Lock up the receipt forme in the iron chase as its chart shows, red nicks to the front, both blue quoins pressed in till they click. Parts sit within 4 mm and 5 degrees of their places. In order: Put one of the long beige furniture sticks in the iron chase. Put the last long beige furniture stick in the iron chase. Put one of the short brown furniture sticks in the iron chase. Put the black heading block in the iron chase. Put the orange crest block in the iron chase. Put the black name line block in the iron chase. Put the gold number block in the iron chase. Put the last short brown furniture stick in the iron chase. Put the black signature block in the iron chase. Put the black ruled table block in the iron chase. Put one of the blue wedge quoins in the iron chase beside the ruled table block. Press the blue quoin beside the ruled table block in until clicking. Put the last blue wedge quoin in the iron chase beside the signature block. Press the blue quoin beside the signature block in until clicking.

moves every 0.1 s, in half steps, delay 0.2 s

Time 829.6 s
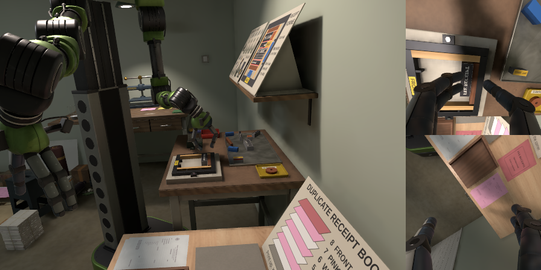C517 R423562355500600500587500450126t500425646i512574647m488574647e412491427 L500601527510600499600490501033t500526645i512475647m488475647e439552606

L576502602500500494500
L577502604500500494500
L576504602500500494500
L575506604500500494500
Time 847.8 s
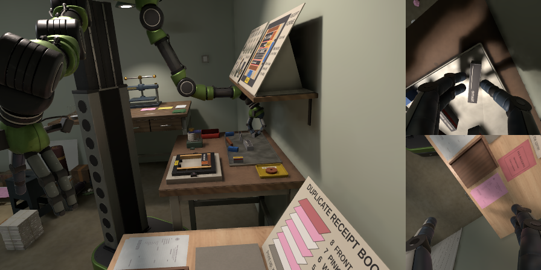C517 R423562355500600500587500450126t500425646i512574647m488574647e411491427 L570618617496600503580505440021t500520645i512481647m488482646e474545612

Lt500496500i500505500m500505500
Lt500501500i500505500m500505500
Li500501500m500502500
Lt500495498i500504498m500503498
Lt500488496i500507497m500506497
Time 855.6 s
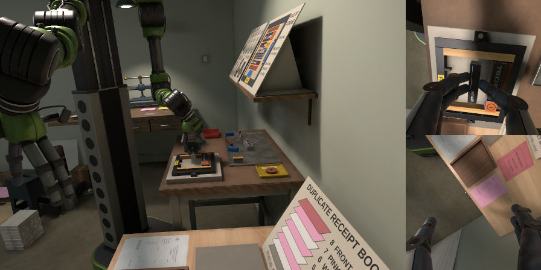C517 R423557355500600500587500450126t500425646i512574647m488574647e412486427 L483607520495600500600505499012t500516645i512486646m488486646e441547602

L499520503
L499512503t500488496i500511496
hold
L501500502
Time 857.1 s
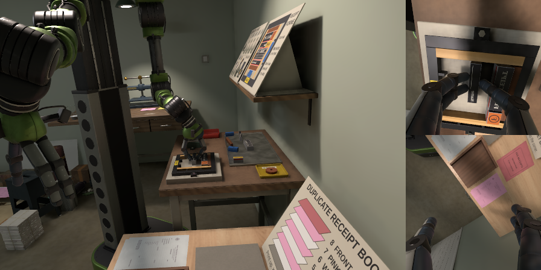C517 R423557355500600500587500450126t500425646i512574647m488574647e412486427 L483612520494600500600506500019t500520645i512483647m488483646e441547602

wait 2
L499498503500500494500
L495496504499500477500
L491494505499500458500
L489494504498500446500
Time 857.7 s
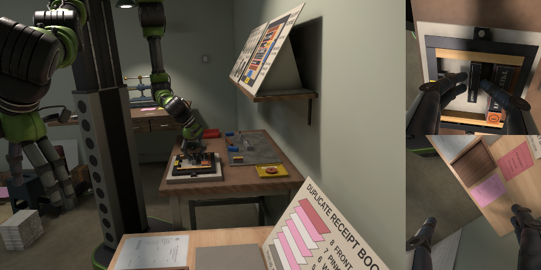C517 R423557355500600500587500450126t500425646i512574647m488574647e412486427 L483612520499600500600501500021t500520645i512482647m488482646e440547602

L488496502499502444500
L490496501498502446500
L494496500498500454500
L504496501499500471500
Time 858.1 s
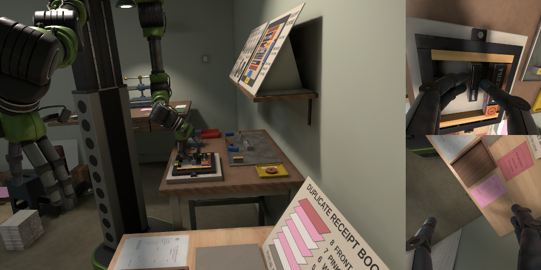C517 R423557355500600500587500450126t500425646i512574647m488574647e412486427 L482611520532595500595468499021t500520645i512481647m488481646e439547605

L515498502
L522500504
L524500503
L524500503
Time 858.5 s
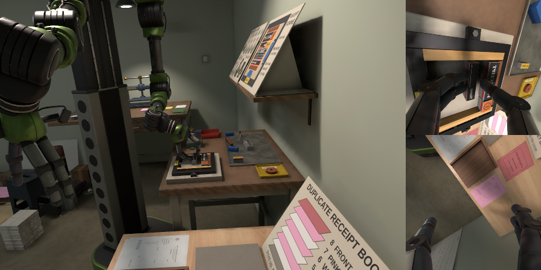C517 R423557355500600500587500450126t500425646i512574647m488574647e412486427 L484611520543590499590457499022t500520645i512481647m488481646e439547604

L523498501
L520498502
L513498502
hold
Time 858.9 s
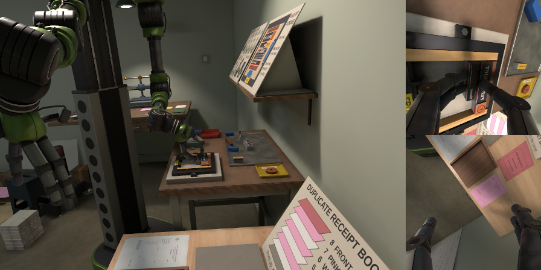C517 R423557355500600500587500450126t500425646i512574647m488574647e412486427 L488611520543590500590457499022t500520645i512481647m488481646e439547604

hold
L497494503499500504500m500501500
L492488502500500513500
L494474502500500527500
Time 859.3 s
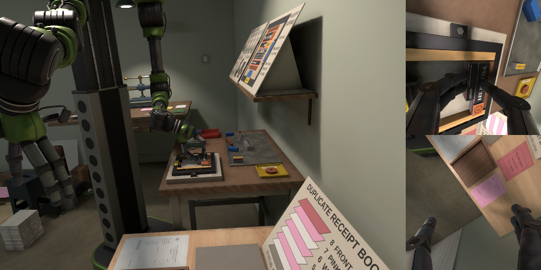C517 R423557355500600500587500450126t500425646i512574647m488574647e412486427 L489611520543590500590457499022t500520645i512481647m488481647e439547604

L499468503501500535500
L501472502500500527500
hold
L499494503499500504500
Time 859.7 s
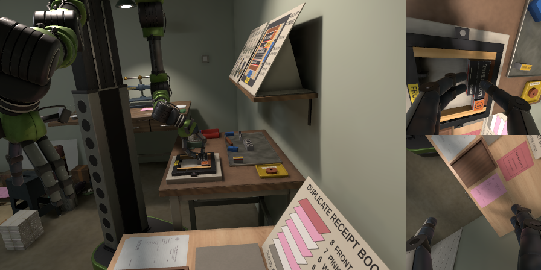C517 R423557355500600500587500450126t500425646i512574647m488574647e412486427 L488607520527596500596473499021t500520645i512481647m488481646e439547605

hold
hold
L508486504495488504500t500504500i500496500m500496500
L519472507490474507500
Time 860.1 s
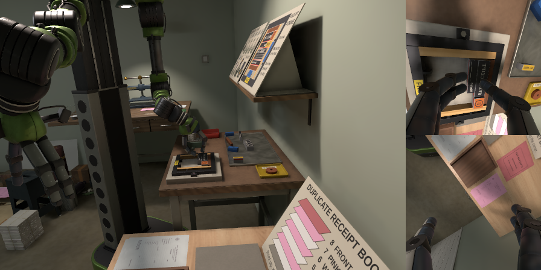C517 R423557355500600500587500450126t500425646i512574647m488574647e412486427 L488606520525597500597475499021t500520645i512481647m488481646e439547605

L538468509486456509500m500496500
L555476510484442509500
L577490512482426510500
L593500511480414510500
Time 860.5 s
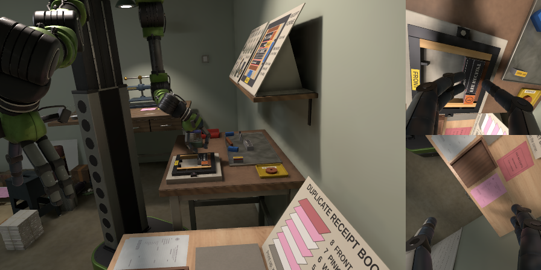C517 R423557355500600500587500450126t500425646i512574647m488574647e412486427 L493602521520598497595481523029t500524645i512477647m488478647e441547601

L604506511480408508500
L609510512482406508500
L609514512483404507500
L604522511483406505500
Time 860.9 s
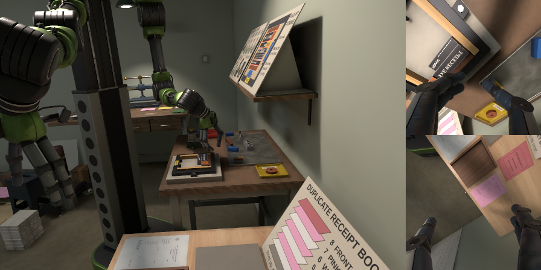C517 R423557355500600500587500450126t500425646i512574647m488574647e412486427 L511603522516599495570493571029t500524645i512477647m488477647e448545589

L592530511485412505500
L574538510489424504500
L551540509493442504500
L530536507497462503500
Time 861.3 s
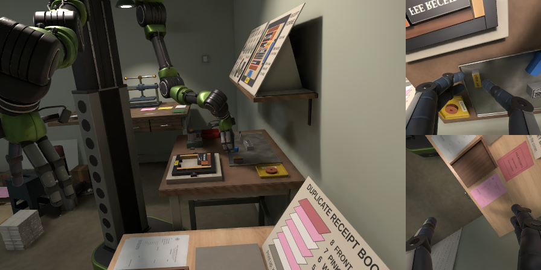C517 R423557355500600500587500450126t500425646i512574647m488574647e412486427 L528608524516599494522502597029t500524645i512477647m488477647e462539577

L512522505499480503500
L503510503
hold
hold
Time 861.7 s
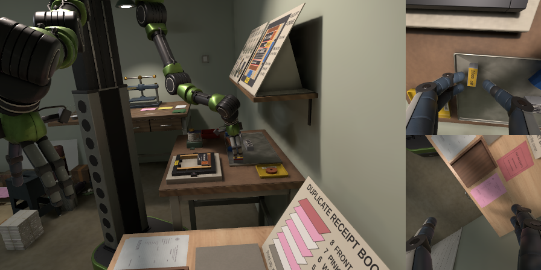C517 R423557355500600500587500450126t500425646i512574647m488574647e411486427 L532613524515599495505504600029t500524645i512477647m488477647e468536573

hold
L498504501499502504500
L499510498501502510500
L499516498501502516500
L501516497500502519500
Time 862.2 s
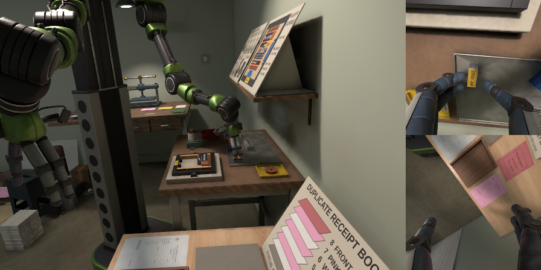C517 R423557355500600500587500450126t500425646i512574647m488574647e411486427 L532614524513599495505504600029t500524645i512477647m488477647e469536572

L501514502500500519500
L501510502500500515500
hold
hold
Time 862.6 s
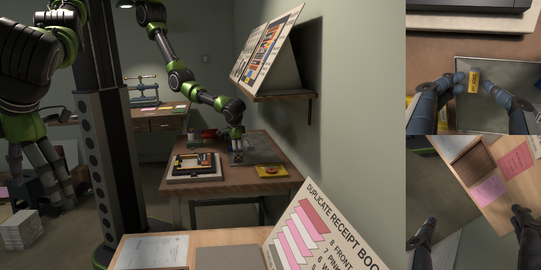C517 R423557355500600500587500450126t500425646i512574647m488574647e411486427 L532617523502600496505504600029t500524645i512477647m488477647e474532568

hold
hold
Lt500495500i500506500m500505500
hold
hold
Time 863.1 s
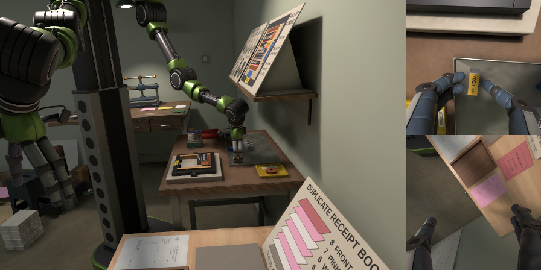C517 R423557355500600500587500450126t500425646i512574647m488574647e411486427 L532617523500600496505504600029t500524645i512477647m488477647e475531568

Lt500495500i500506500m500505500
Lt500495500i500506500m500505500
Li500506500m500505500
Lt500501500i500501500m500505500
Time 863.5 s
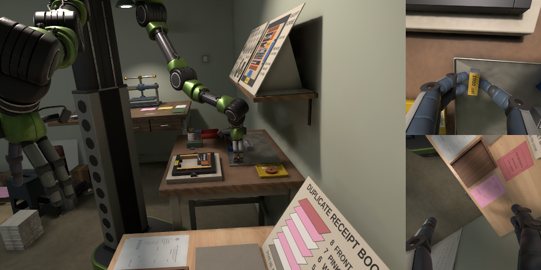C517 R423557355500600500587500450126t500425646i512574647m488574647e411486427 L532617523500600496505504600017t500518645i512484647m488483647e475531568

Lt500497499i500503498m500501499
Lt500493497i500506497m500504498
Lt500488495i500509496m500506497
L497496503499502498500t500488495i500509497m500507497
L494488502500506494500t500489496
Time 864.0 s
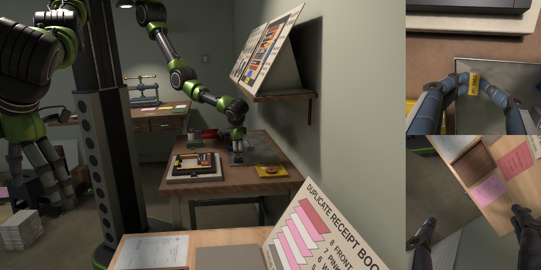C517 R423557355500600500587500450126t500425646i512574647m488574647e411486427 L532617523500600496505504600014t500517645i512486647m488485646e475531568

L489476499500510487500m500508497
L485462498503516482500
L468446493505530482500i500510497
L449426485506548486500
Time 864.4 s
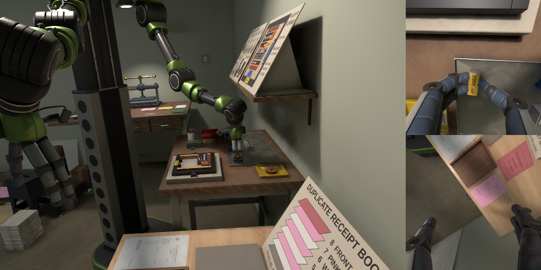C517 R423557355500600500587500450126t500425646i512574647m488574647e411486427 L531615523505600496510503599013t500516645i512486647m488485646e470534571

L425426475507566496500
L408442466510580505500
L394468462512588513500
L388490458509592516500
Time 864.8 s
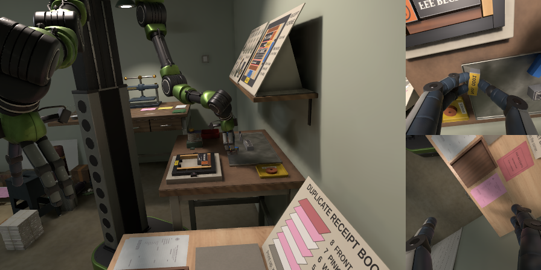C517 R423557355500600500587500450126t500425646i512574647m488574647e411486427 L521603519510599497540498592013t500516645i512486647m488485646e458540577

L388500458505592515500
L388502458500592513500
L394500462497588509500
L404496467494582506500
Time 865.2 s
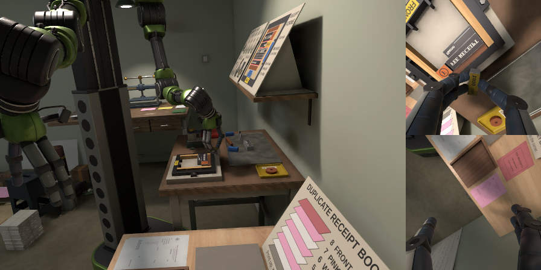C517 R423557355500600500587500450126t500425646i512574647m488574647e412486427 L501602511501600500583500556013t500516645i512486647m488485646e450543582

L425504473495568504500
L448518481499554503500
L469526489501536502500
hold
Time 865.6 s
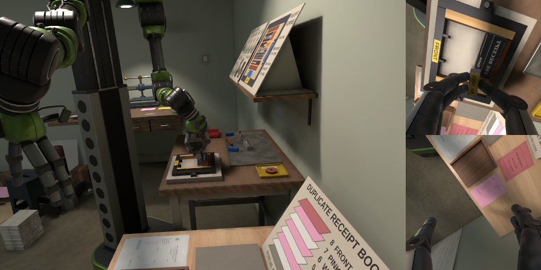C517 R423557355500600500587500450126t500425646i512574647m488574647e412486427 L485602505497600499599503511013t500516645i512486647m488485646e445545588

hold
hold
hold
L499512504501496502500
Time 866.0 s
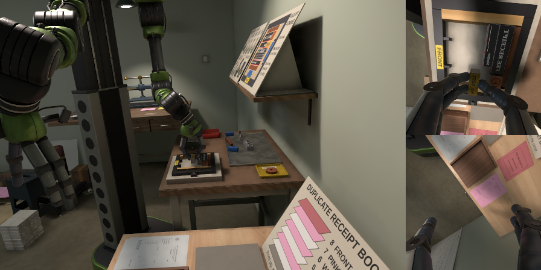C517 R423557355500600500587500450126t500425646i512574647m488574647e412486427 L483605504496600500600504499013t500516645i512486647m488485646e444545588

L499524504503494501500
L499532504
L501528502
L501522502
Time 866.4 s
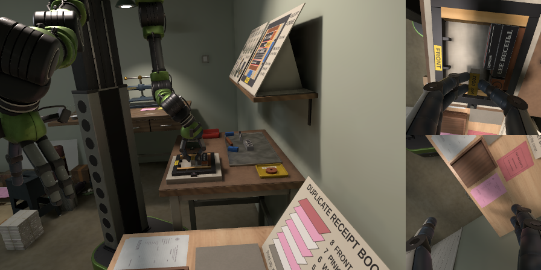C517 R423557355500600500587500450126t500425646i512574647m488574647e412486427 L483609504495600501600505502013t500516645i512486647m488485646e445545587

L499514503
L499508503
L499502503
hold
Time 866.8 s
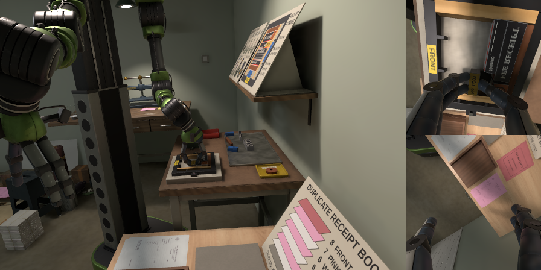C517 R423557355500600500587500450126t500425646i512574647m488574647e412486427 L483612504495600501600505502013t500516645i512486647m488485646e445545587

hold
Lt500495499i500505498m500504499
Lt500501500i500501500m500501500
Lt500501500i500498500m500498500
Lt500502500i500497500m500497500
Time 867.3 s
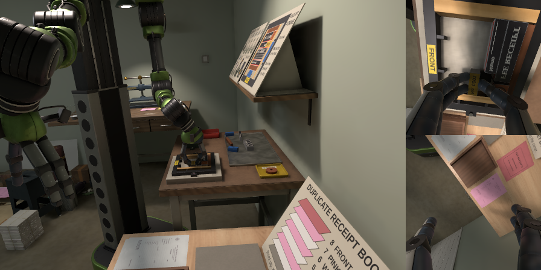C517 R423557355500600500587500450126t500425646i512574647m488574647e412486427 L483612504495600501600505502013t500516645i512486647m488485646e445545587

Lt500502500i500497500
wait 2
Li500497500m500499500
Li500498499
hold
L499496503501500489500
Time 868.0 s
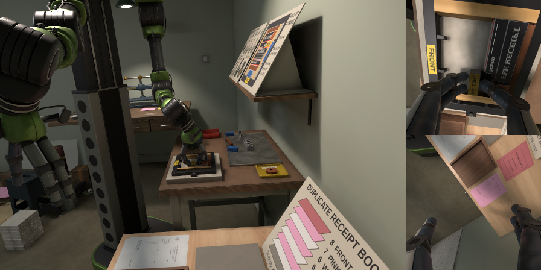C517 R423557355500600500587500450126t500425646i512574647m488574647e412486427 L483612504495600501600505502020t500519645i512482647m488482646e445545587

L494494502499504469500
L490494503498506453500
L488494502498504446500
L488496502498502446500
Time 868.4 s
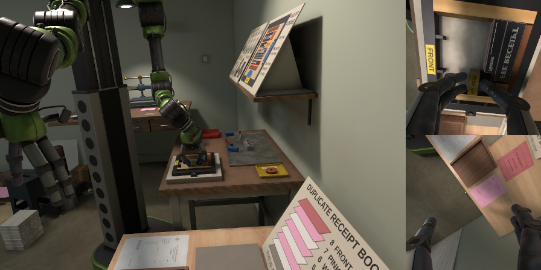C517 R423557355500600500587500450126t500425646i512574647m488574647e412486427 L483612504506600501600494501021t500520645i512481646m488482646e443545588

L488496502499502450500
L496498501500500460500
L509498501499500477500
L518498503
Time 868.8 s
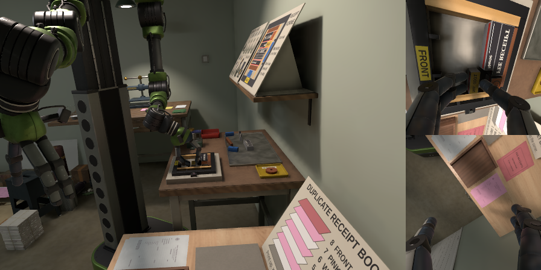C517 R423557355500600500587500450126t500425646i512574647m488574647e412486427 L481611504537593500593463499021t500520645i512481646m488482646e440545589

L522498504
L522500504
L524500503
L521498502
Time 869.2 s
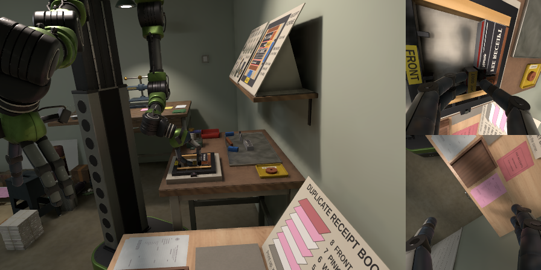C517 R423557355500600500587500450126t500425646i512574647m488574647e412486427 L485611504544590500590456499021t500520645i512481646m488481647e440545588

L518498503i500501500
hold
L505500503
L499496503501500502500
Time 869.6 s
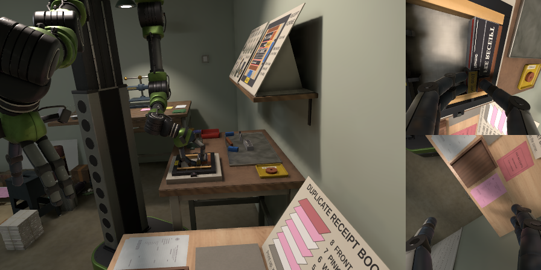C517 R423557355500600500587500450126t500425646i512574647m488574647e412486427 L488611504543590500590457499021t500520645i512481646m488481647e441545588

L494492502500500506500
L492482502499500517500i500501500
L497470503499500532500
L501468502500500534500
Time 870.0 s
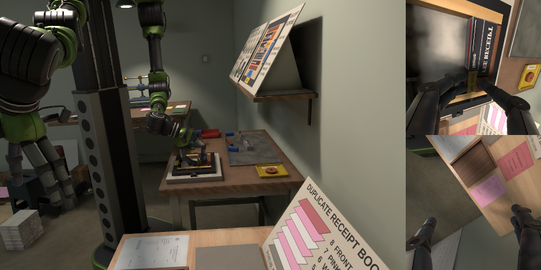C517 R423557355500600500587500450126t500425646i512574647m488574647e412486427 L488610504541591500591459499021t500520645i512481646m488481647e441545588

L501476502499502523500
hold
hold
hold
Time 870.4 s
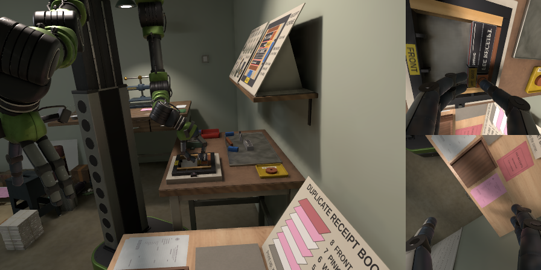C517 R423557355500600500587500450126t500425646i512574647m488574647e412486427 L487606504525597499597475499021t500520645i512481646m488481647e442546590

L506482513499496504500t500502500i500498500m500498500
L513468527499494509500
L527464554498494513500t500502500
L538472582498494515500
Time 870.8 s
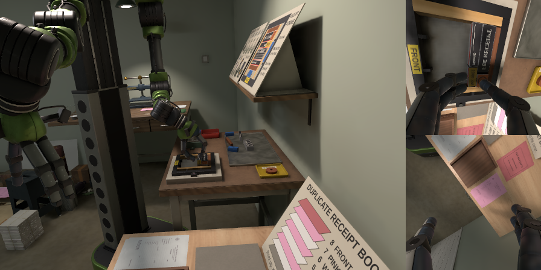C517 R423557355500600500587500450126t500425646i512574647m488574647e412486427 L488604505523597499597477500022t500520645i512481646m488481647e442546591

L549482604498494515500
L555492615500494513500
L559498620501496510500
L559502622500496508500
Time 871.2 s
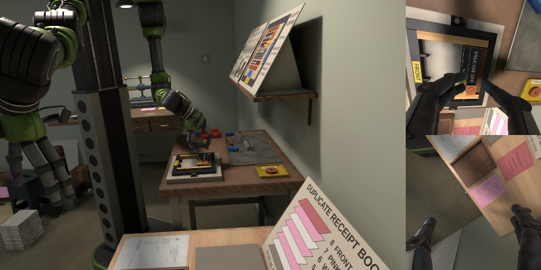C517 R423557355500600500587500450126t500425646i512574647m488574647e412486427 L495600519514599499599486504025t500522645i512480646m488479647e440547603

L559504622500496508500
L557506622500494508500
L557508622500496508500
L557508622502496508500
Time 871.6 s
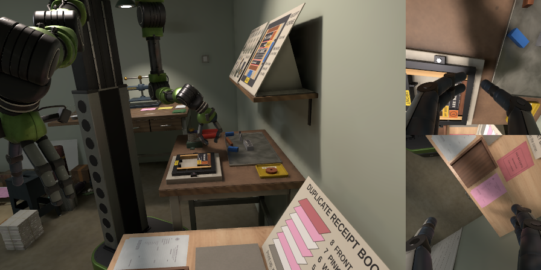C517 R423557355500600500587500450126t500425646i512574647m488574647e412486427 L506600541508600499600492506025t500522645i512480646m488479647e434547613

L557508622502496508500
L557508622502496508500
L557510622500496508500
L557514621502496508500
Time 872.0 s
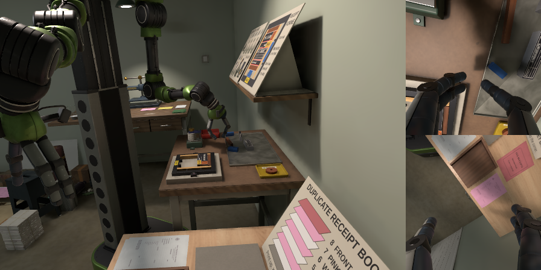C517 R423557355500600500587500450126t500425646i512574647m488574647e412486427 L516602562502600500600498509025t500522645i512479646m488479647e429546614

L551524616502494506500
L541536604502494506500
L527546580499494503500
L513548555498494501500
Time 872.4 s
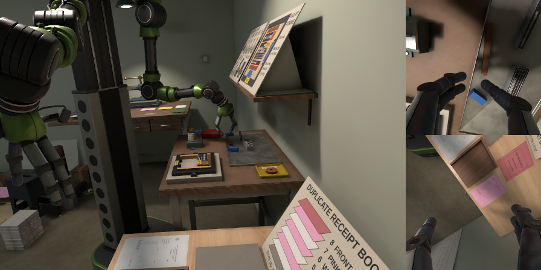C517 R423557355500600500587500450126t500425646i512574647m488574647e412486427 L525605583496600500599504512025t500522645i512479646m488479647e429546610

L503536529
hold
hold
hold
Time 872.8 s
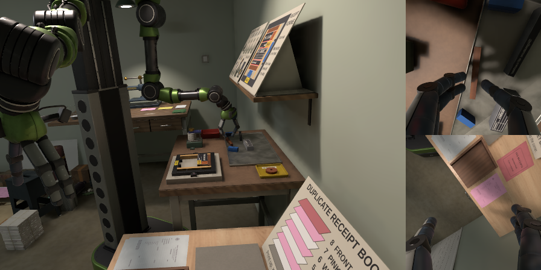C517 R423557355500600500587500450126t500425646i512574647m488574647e412486427 L528613592495600499599505515025t500522645i512479646m488479647e429547609

hold
L499514504
L499526504
L499530504
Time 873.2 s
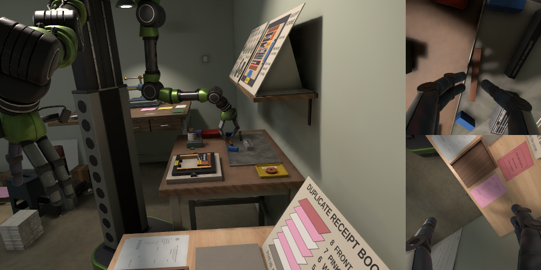C517 R423557355500600500587500450126t500425646i512574647m488574647e412486427 L528614592496600499599505515025t500522645i512479646m488479647e429547609

L501526504
L501518502
hold
hold
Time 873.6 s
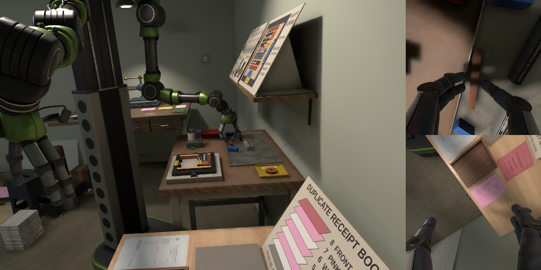C517 R423557355500600500587500450126t500425646i512574647m488574647e412486427 L528618592495600499599505515025t500522645i512479646m488479647e430547609

L499500503
hold
Lt500496500i500504500m500504500
Lt500495500i500505500
Lm500504500
Lt500495500i500499500m500505500
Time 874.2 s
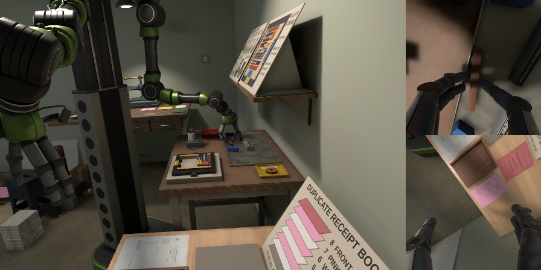C517 R423557355500600500587500450126t500425646i512574647m488574647e412486427 L528619592496600499599505515022t500520645i512481647m488481646e430547609

Lt500495500i500499500m500504500
Lt500495500m500504500
Lt500495500m500505500
Lt500498499i500503499m500502499
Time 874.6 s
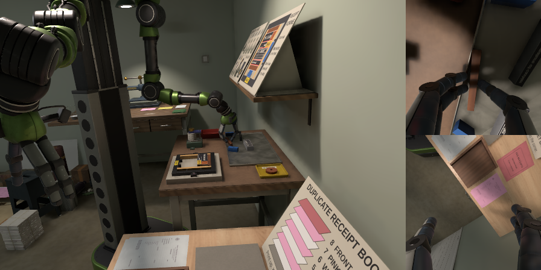C517 R423557355500600500587500450126t500425646i512574647m488574647e412486427 L528619592495600499599505515014t500514645i512481647m488485647e430547609

Lt500495497i500506498m500505498
Lt500492495i500509497m500508496
L501496502500498500500t500492496
L502478499501490497500m500509497
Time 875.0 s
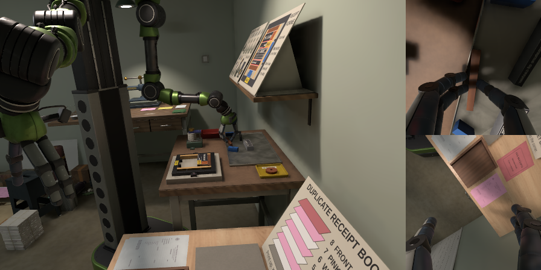C517 R423557355500600500587500450126t500425646i512574647m488574647e412486427 L528619592496600499599505515012t500513645i512481647m488485647e430547609

L505456494503478495500t500494498
L500438481502462493500m500510497
L494424466500448492500m500509497
L485422444493432492500
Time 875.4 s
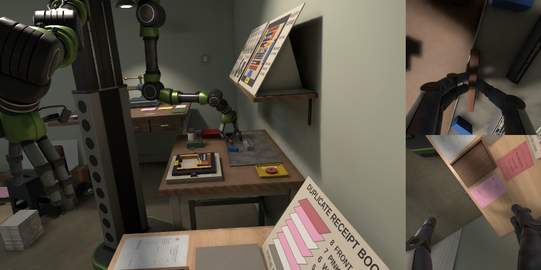C517 R423557355500600500587500450126t500425646i512574647m488574647e412486427 L528614591497600500597503523009t500512644i512485645m488486646e429547609

L477426427486418490500
L467438414478408490500
L458452406472404492500
L449470405467404494500
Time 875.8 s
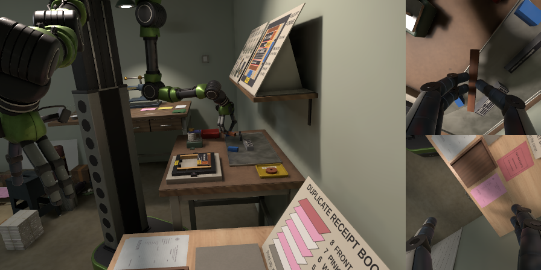C517 R423557355500600500587500450126t500425646i512574647m488574647e412486427 L525601581505600495579499562009t500512644i512485645m488486646e432547610

L442484409463408495500
L434496416460412498500
L429504422459416502500
L427512427458418505500
